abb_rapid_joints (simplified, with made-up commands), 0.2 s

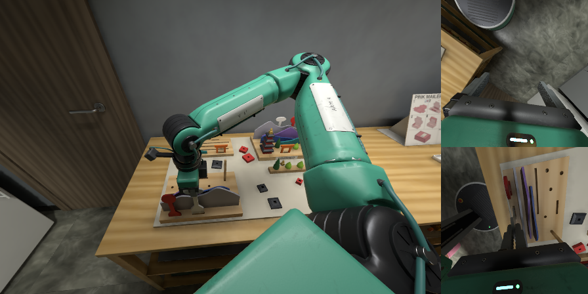R joints 116 40 -105 134 -75 78 28, 388 -131 177, 0 0 -100, 87 -49 0, 5. L joints 116 74 -96 123 107 -102 51, 432 365 255, 0 0 -100, 0 100 0, 110. Torso joints 544. Base. Head -34 39. Camera 125 -47 566, 64 -44 -63, -57 -82 0
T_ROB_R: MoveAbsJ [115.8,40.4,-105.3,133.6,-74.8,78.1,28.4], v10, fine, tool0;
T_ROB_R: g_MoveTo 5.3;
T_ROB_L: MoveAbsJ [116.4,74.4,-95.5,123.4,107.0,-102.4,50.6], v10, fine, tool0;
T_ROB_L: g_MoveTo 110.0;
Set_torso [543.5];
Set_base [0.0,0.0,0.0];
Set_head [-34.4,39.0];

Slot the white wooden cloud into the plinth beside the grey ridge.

T_ROB_R: MoveAbsJ [115.4,40.4,-105.6,133.6,-75.4,77.9,28.5], v20, fine, tool0;
T_ROB_R: g_MoveTo 0.0;
Set_base [-0.2,-0.1,0.0];
